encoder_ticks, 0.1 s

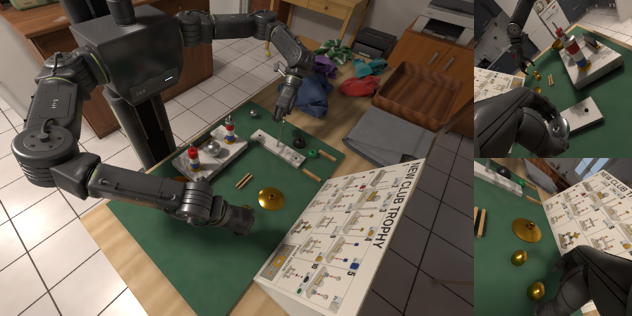R joints 94 35 -110 73 108 -38 -14, 645 -140 61, 0 0 -100, 71 71 0, 34, tips 13 7 105, 13 71 106, 5 37 62, -8 33 55, -18 33 50. L joints 82 67 -82 101 113 -64 -47, 492 250 114, 0 0 -100, -26 96 0, 28, tips 13 -16 105, 20 -57 105, 5 -57 106, -9 -36 47, -18 -35 43. Torso joints 642. Base. Camera 777 -321 657, -39 47 -79, 74 67 3
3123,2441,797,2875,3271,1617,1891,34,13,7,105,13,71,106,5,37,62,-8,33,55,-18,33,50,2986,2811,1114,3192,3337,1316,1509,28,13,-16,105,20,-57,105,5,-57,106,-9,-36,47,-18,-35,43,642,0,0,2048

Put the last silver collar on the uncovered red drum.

3122,2441,797,2875,3271,1617,1891,34,13,7,105,13,72,106,5,37,62,-8,33,55,-18,33,50,3038,2784,1134,3291,3307,1307,1665,13,14,-33,101,19,-49,103,5,-49,103,-9,-36,47,-18,-35,43,642,0,0,2048
